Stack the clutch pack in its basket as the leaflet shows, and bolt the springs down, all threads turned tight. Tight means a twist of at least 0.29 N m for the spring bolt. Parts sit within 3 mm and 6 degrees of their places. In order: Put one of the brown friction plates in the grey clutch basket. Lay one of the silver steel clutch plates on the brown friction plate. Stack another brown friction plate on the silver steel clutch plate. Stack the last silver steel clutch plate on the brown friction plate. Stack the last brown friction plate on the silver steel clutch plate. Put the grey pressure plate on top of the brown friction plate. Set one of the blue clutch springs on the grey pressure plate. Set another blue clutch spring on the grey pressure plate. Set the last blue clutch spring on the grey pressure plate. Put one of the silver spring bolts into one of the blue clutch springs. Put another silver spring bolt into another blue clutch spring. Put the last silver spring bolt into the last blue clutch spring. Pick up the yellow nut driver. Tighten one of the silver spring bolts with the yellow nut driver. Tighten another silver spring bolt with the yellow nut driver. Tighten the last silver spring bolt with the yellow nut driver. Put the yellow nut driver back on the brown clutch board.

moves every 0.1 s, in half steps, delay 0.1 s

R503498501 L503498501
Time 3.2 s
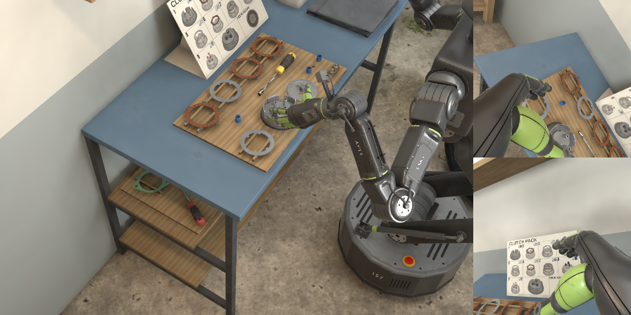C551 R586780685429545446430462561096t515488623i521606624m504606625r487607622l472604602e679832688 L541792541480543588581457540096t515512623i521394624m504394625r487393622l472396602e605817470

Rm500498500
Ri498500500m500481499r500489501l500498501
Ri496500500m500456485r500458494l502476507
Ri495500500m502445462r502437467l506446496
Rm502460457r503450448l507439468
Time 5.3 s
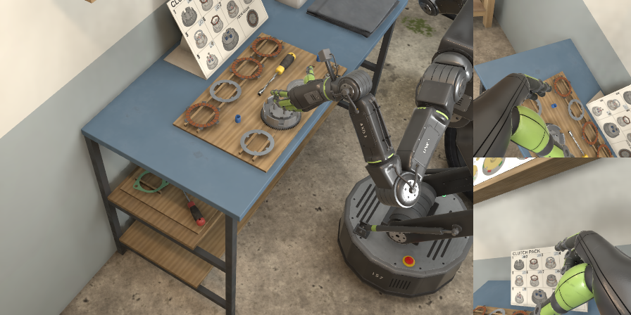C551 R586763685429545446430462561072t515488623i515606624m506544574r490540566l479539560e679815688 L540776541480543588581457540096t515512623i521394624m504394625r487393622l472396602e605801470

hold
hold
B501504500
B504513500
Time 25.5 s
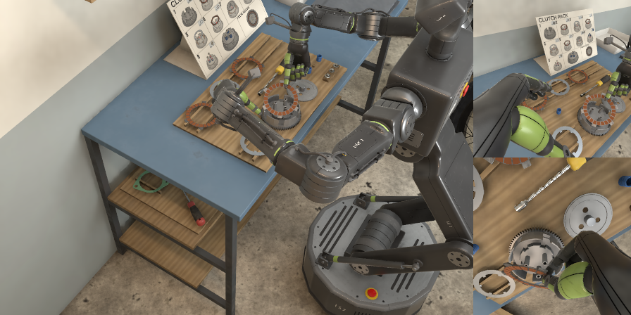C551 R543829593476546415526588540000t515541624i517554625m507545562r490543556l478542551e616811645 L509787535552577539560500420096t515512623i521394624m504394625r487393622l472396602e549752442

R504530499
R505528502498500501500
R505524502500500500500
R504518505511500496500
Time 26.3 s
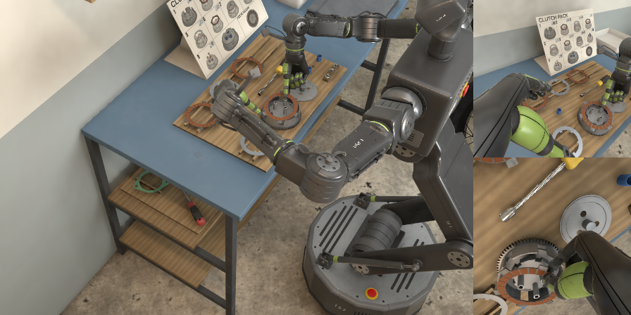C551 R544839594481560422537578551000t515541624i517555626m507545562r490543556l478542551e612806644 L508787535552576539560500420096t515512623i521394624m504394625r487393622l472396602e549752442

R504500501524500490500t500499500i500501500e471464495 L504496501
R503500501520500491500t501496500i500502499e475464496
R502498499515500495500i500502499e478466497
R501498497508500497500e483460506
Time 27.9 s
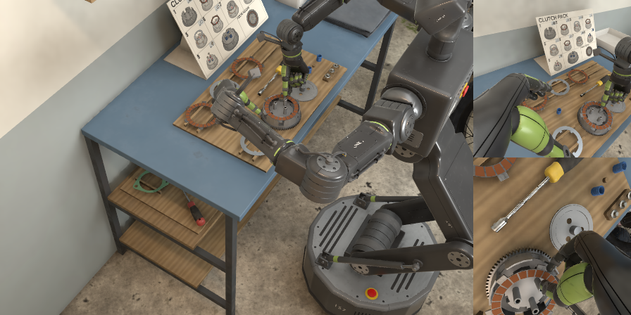C551 R545840596489579440545558568012t516527624i516565625m507544567r490541560l478541554e601762645 L509787535552576539560500420096t515512623i521394624m504394625r487393622l472396602e549752442

R503466503532502493500t499498500i499503500m500500506r500499505l500500503
R502464495534506499500i500499500l500500502
R504466488532510506500i500497500l500500502
R504472486532512514500m499500501r500500501
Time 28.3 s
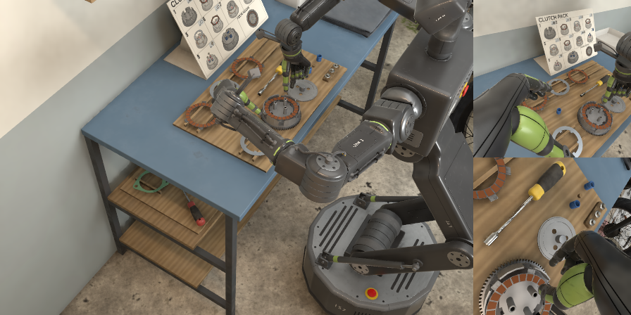C551 R546834598491590457549541577018t515525624i515572625m507544573r490540565l478540558e597756639 L509787535552576539560500420096t515512623i521394624m504394625r487393622l472396602e549752442

R506480481529508516500e484416429
R507484485526508514500e488366377
R504484494524510513500e497370351
R502484499519510512500e504416376
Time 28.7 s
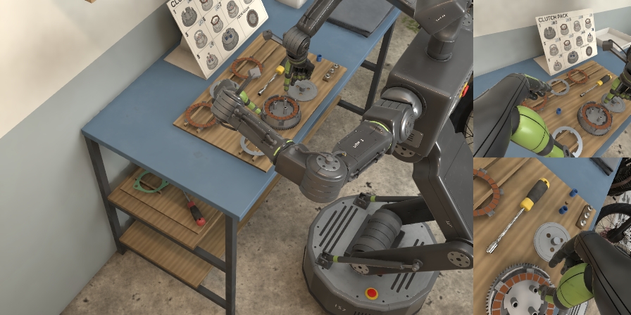C551 R546830595478596482551528581017t515525624i515570626m506544574r490540566l478539559e594731614 L509787535552577538560500420096t515512623i521394624m504394625r487393622l472396602e549752442

R503490501511506509500e506460418
R501494504505502502500e502486461
Re498498488
hold
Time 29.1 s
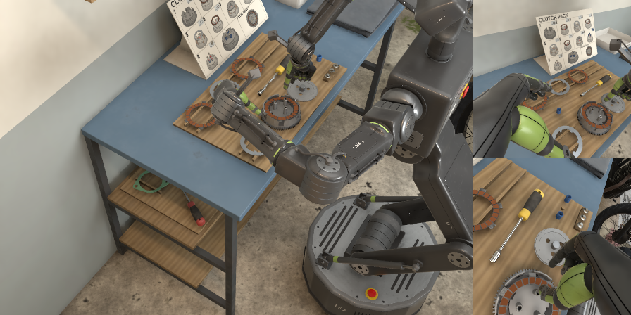C551 R545828595472596490553524581017t515525624i515570626m506544574r490540566l478539559e595725604 L509787535552576539560500420096t515512623i521394624m504394625r487393622l472396602e549751442

hold
R503498497
hold
R504498499
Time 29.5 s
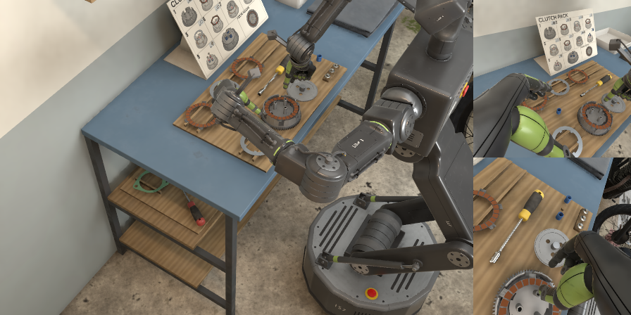C551 R545828595473596490553524581017t515525624i515570626m506544574r490540566l478539559e595726604 L509787535552576539560500420096t515512623i521394624m504394625r487393622l472396602e549752442

hold
hold
R502498499
hold
Rt500499500i500501500
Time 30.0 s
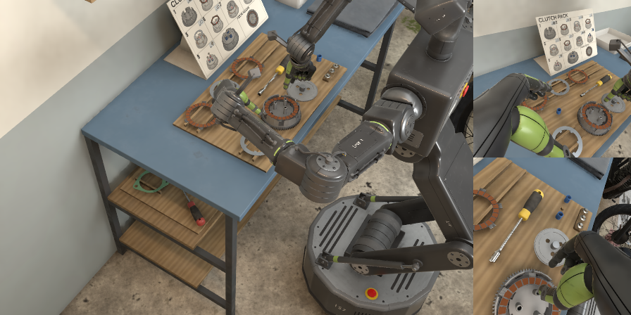C551 R545828595473596490553524581017t515525624i515570626m506544574r490540566l478539559e594726604 L509787535552576539560500420096t515512623i521394624m504394625r487393622l472396602e549752442

R502498499500498500500t500487500i500512500
R501500497501492497500t500475500i500524500e494510502
R497502492504482492500e490518508
R494504489507472489500e484528510
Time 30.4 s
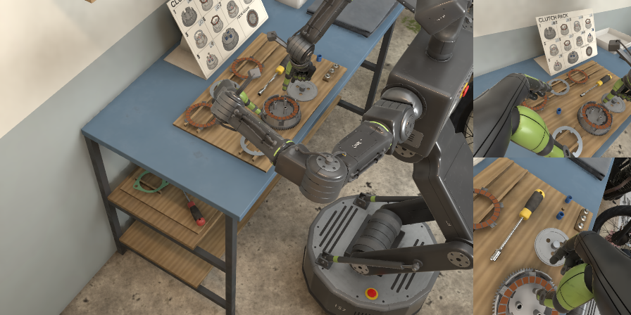C551 R545829594475596489550522584043t515507625i515587626m506544574r490540566l478539559e594727605 L509787535552576539560500420096t515512623i521394624m504394625r487393622l472396602e549752442

R493504486508468487500e483534512
R492506484507466485500e482540515
R492506484506466487500e480542515
R492506484506466487500e482542515
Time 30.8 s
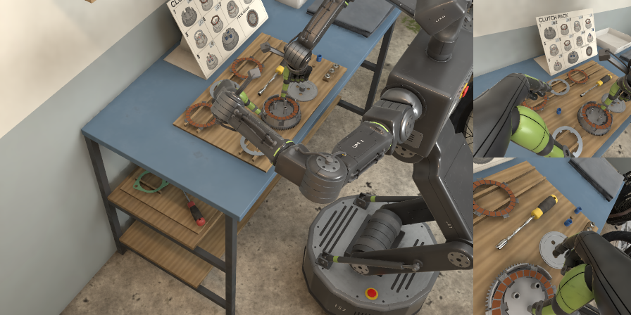C551 R543830591486599490533514593054t515499624i515594626m506544574r490540566l478539559e591733607 L509787535552576539560500420096t515512623i521394624m504394625r487393622l472396602e549752442

R493506486508466487500e481546513
R493506486508466487500e482548510
R492506484506468487500e483548506
R494506481506468487500e484548501
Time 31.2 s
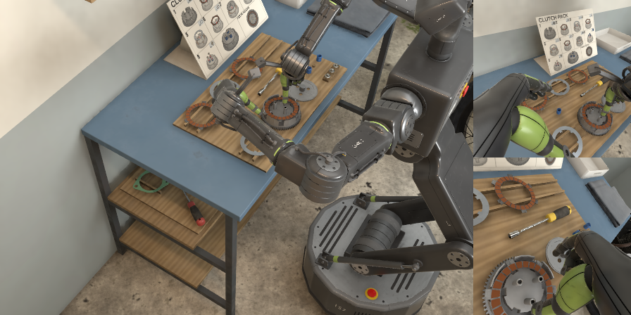C551 R542832588501600494506506600054t515499624i515594626m506544574r490540566l478539559e587745611 L509787535552577539560500420096t515512623i521394624m504394625r487393622l472396602e549752442

R494506481508466487500e485548499
R494506483508466487500e487546498
R492508484506466487500e487544494
R492508484506468487500e491538492
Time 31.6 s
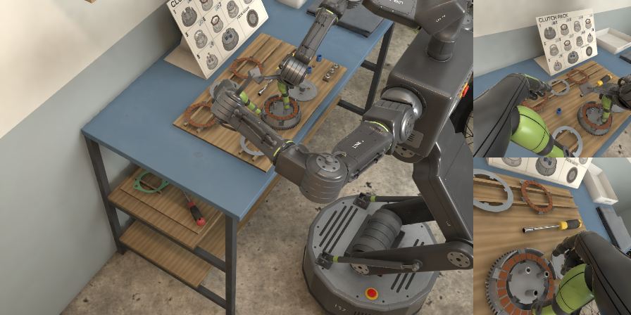C551 R540833584512599501481501598054t515499624i515594626m506544574r490540566l478539559e584754611 L509787535552577539560500420096t515512623i521394624m504394625r487393622l472396602e549752442

R495514487507474489500e493536492
R499522490504480492500e492544496
R501530496501488497500e494546500
R502534499e497546503
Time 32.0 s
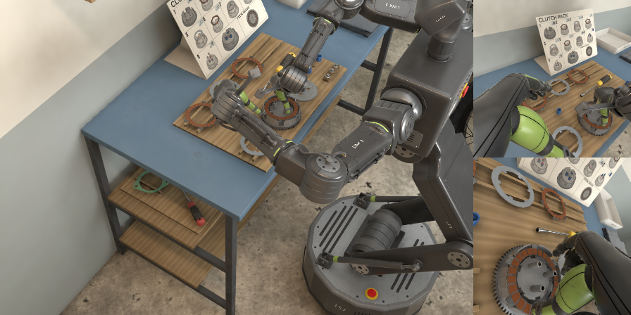C551 R539837582519598507465500594054t515499624i515594626m506544574r490540566l478539559e583761611 L509787535552576539560500420096t515512623i521394624m504394625r487393622l472396602e549752442

R503530501e496546501
R503522501500500500500e498536501
R505520502500496500500e501528502
R506524504500492500500t503502501e503524508
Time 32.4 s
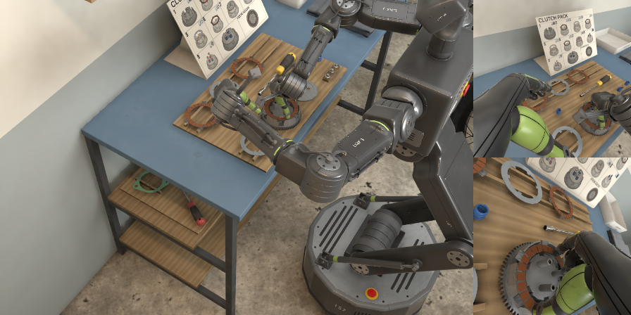C551 R538842581519598508463500593055t513498624i514594625m506544574r490540566l478539559e582768612 L509787535551577539560500420096t515512623i521394624m504394625r487393622l472396602e549751442

R507526508499488498500i502500500e505522513
R508530510499486498500t503503501i503501500e505524515
R508534512499488498500i504501500e505528513
R508536512501490497500t501506501i505501501e503530509
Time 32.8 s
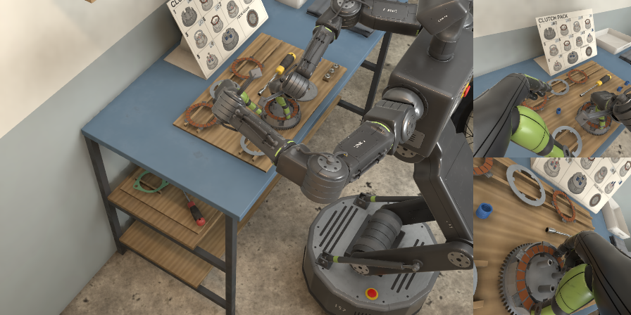C551 R538842582517598509456500590058t516496624i512593625m506544574r490540566l478539559e584772615 L509787535551577539560500420096t515512623i521394624m504394625r487393622l472396602e549751442

R510532509501492497500i506501501e505528509
R509524508t498509501e504526507
R506508506t496510501i506500501e504518507
R506484504e501512504
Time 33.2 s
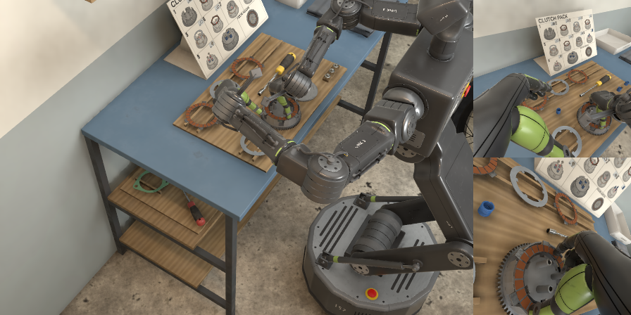C551 R539842583518598509453500588059t517495624i515595625m506544574r490540566l478539559e584775618 L509787535551577539560500420096t515512623i521394624m504394625r487393622l472396602e549751442

R506468504501502502500t497510501e503508508
R508458504499508504500t499503500i498499500e503502508
R508464506498516507500t500511500i496489500e502498506
R510476509495524510500
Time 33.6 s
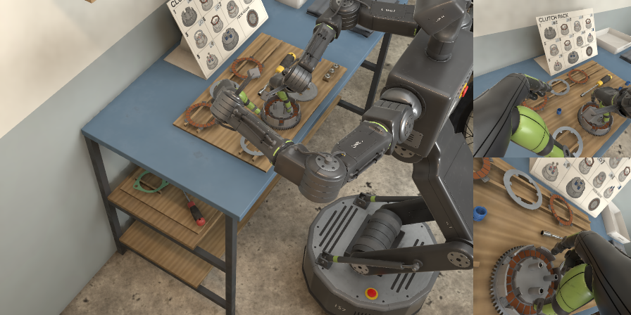C551 R539837584517598508455500589049t514505625i518594626m506544574r490540566l478539559e585776620 L508787535552577539560500420096t515512623i521394624m504394625r487393622l472396602e549752442

R509486514493530511500t501510500i499490500
R510490516493532511500t501509500i500491500
R512490515492534513500t500508500i500490500
R511490513492536513500t500507500i500488500e506502513
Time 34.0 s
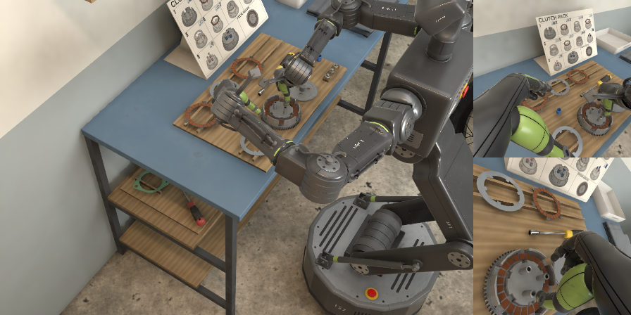C551 R540833586510599501475501597030t515517625i515581626m506544574r490540566l478539559e586777622 L509787535552576539560500420096t515512623i521394624m504394625r487393622l472396602e549752442

R511492513494536513500t500502499i500495499e503490508
R511492513494534513500t501508498i501491498m500500498r500500498l501500498e503492509
R511492513491534511500t500502499i500496499m500500501r501500500l501500500e508498516
R512490515491534511500t500505499i500493499m500500499r500500499l501500499e508496516
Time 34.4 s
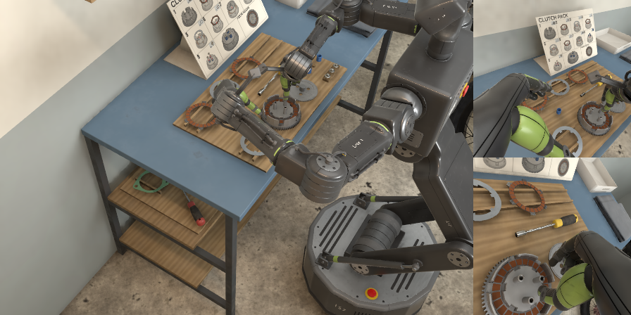C551 R542832589498600494504506600015t516526624i516569625m506544573r490540565l479539559e588776626 L509787535552576539560500420096t515512623i521394624m504394625r487393622l472396602e549752442

R512490515492534513500t499497501i499503501m500500502r500500501l500500501e508496516
R511492513492534513500t500502500i500498500m501500500e508486516
R511492513492534513500t499497501i499503501m500500501r500500501e505466513
R511490513494534513500e507490514
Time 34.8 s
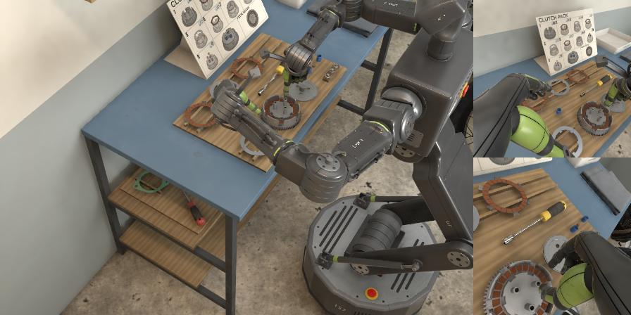C551 R543830591488599490525513596015t515526624i515568625m506543574r490540565l479539559e590775630 L509787535552576539560500420096t515512623i521394624m504394625r487393622l472396602e549751442

R508492512494526508500e508528512
Rt500499500e503528503
R503498503498504501500
R503498501
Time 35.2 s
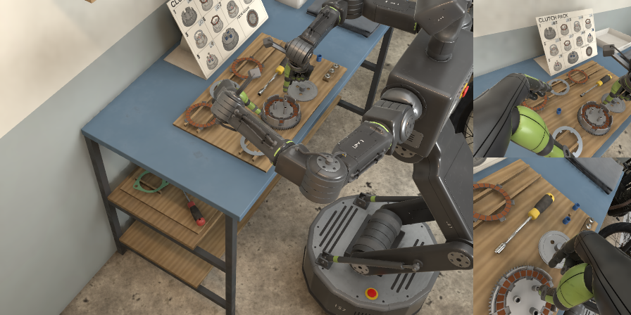C551 R544829593480597489541519589017t515524624i515569626m506543574r490540566l479539559e591777632 L509787535552577539560500420096t515512623i521394624m504394625r487393622l472396602e549752442

hold
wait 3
R503498501
R501498504
hold
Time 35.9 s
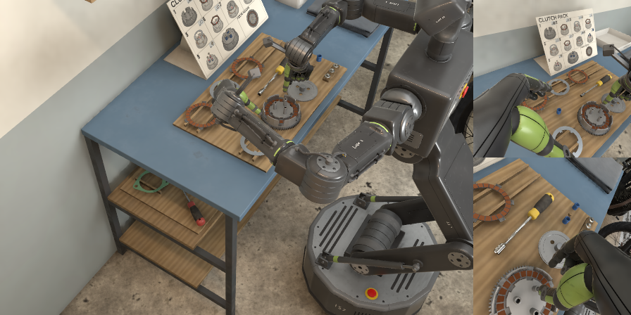C551 R544829593480597489542519589017t515524624i515569626m506543574r490540566l479539559e591777633 L509787535552577539560500420096t515512623i521394624m504394625r487393622l472396602e549752442

hold
hold
B500503500
B501510500
B503520500
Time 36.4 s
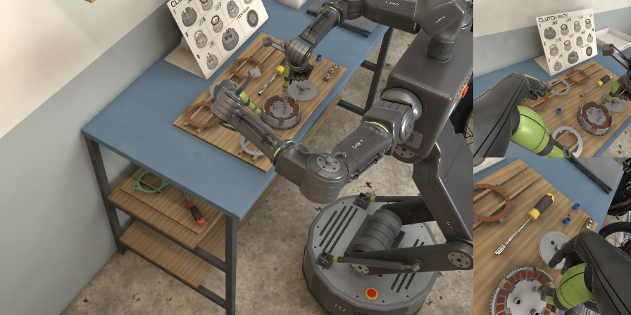C551 R544829593480597489542519589017t515524624i515569626m506543574r490540566l479539559e590776631 L508787535551577538560500420096t515512623i521394624m504394625r487393622l472396602e548752440

B505530500
R498500494 B506539500
B506546500
B507551500
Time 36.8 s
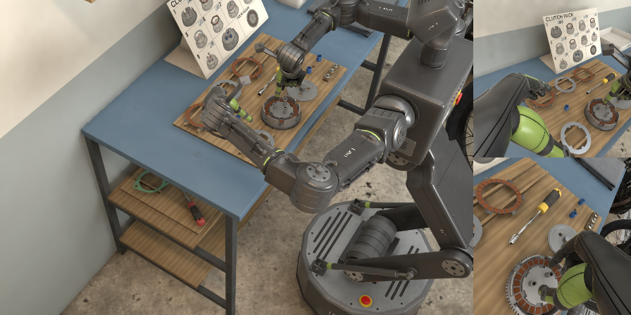C551 R534829583480597489542519589017t515524624i515569626m506543574r490540566l479539559e579777619 L499787524552577538560500420096t515512623i521394624m504394625r487393622l472396602e537752428

B507554501
B507555501
B508554500
B508551500
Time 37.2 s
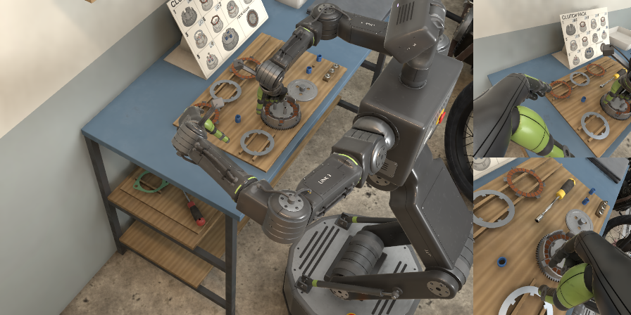C551 R519829564480597489541519589017t515524624i515569626m506543574r490540566l479539559e564777601 L483787505552576539560500420096t515512623i521394624m504394625r487393622l472396602e522752410

B506546500
B505540500
B505532500
B504522500
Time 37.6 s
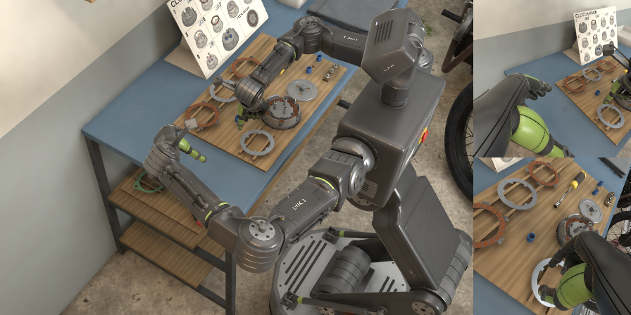C551 R506829549480597489542519589017t515524624i515569626m506543574r490540566l479539559e552777588 L470787491552576539560500420096t515512623i521394624m504394625r487393622l472396602e510752397

B502512500
hold
hold
hold
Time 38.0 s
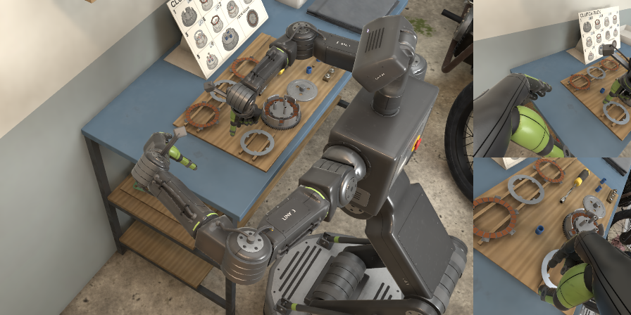C551 R503829547480597489542519589017t515524624i515569626m506543574r490540566l479539559e550777586 L467787488552577539560500420096t515512623i521394624m504394625r487393622l472396602e508752395

hold
hold
hold
hold
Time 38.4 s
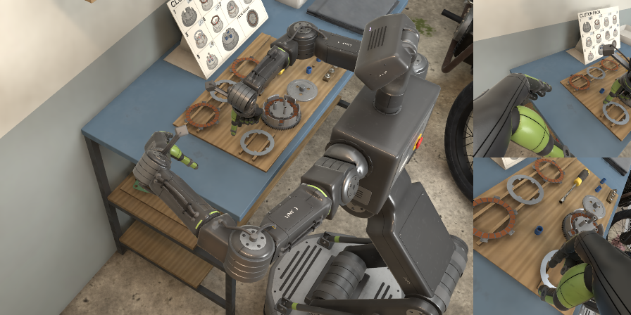C551 R503829546480597489541519589017t515524624i515569626m506543574r490540566l479539559e550777585 L467787488551576539560500420096t515512623i521394624m504394625r487393622l472396602e508752395

hold
R503500516503502503500
R503504533506502506500
R504512560510504511500e521516531 L502498499
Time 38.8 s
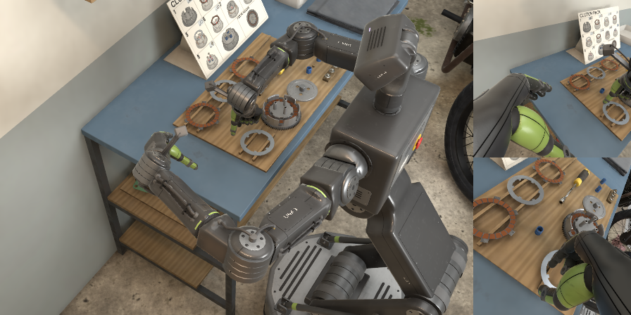C551 R503829548479597490542518589017t515524624i515569626m506543574r490540566l479539559e550777586 L468787488552577539560500420096t515512623i521394624m504394625r487393622l472396602e508752395

R503516582513506514500e532518544
R503518594516508516500e534516543
R501518597518508517500e535514541
R503518596518508517500e537512540
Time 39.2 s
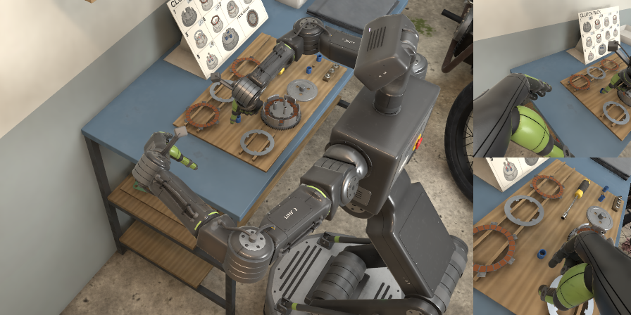C551 R502833567468595502544513589017t515524624i515569626m506543574r490540566l479539559e559780597 L467787488552576539560500420096t515512623i521394624m504394625r487393622l472396602e508752395

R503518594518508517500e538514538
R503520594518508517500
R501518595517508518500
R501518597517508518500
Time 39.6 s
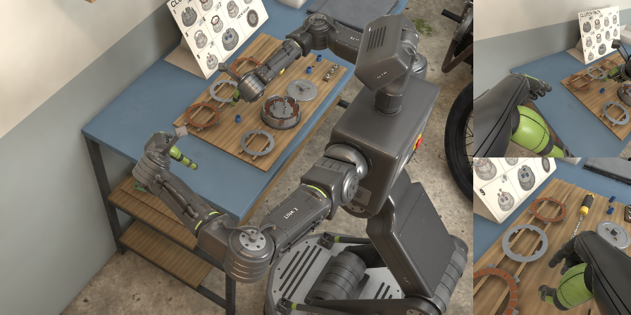C551 R502837585459590515548507588017t515524624i515569626m506543574r490540566l479539559e566782603 L467787488552576539560500420096t515512623i521394624m504394625r487393622l472396602e508752394

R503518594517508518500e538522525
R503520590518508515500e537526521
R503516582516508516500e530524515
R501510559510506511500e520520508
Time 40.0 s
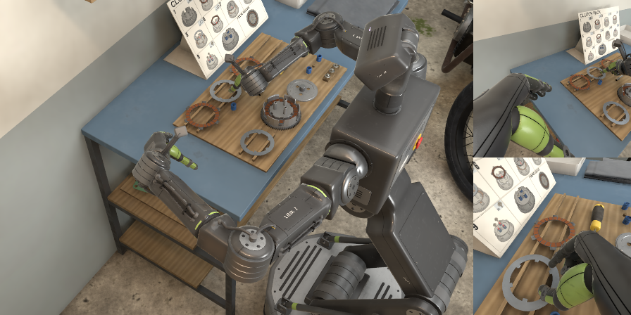C551 R502842608449581530553501585017t515524624i515569626m506543574r490540566l479539559e576787610 L467787488551577539560500420096t515512623i521394624m504394625r487393622l472396602e508752394

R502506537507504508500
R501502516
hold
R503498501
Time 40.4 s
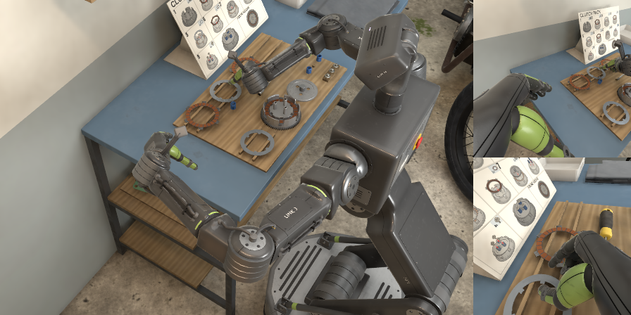C551 R502843616446577535555500584017t515524624i515570626m506543574r490540566l479539559e578789611 L467787488552576539560500420096t515512623i521394624m504394625r487393622l472396602e508752394

hold
R503500501
R502512506
R499524511e502522495
R500532513e506536492
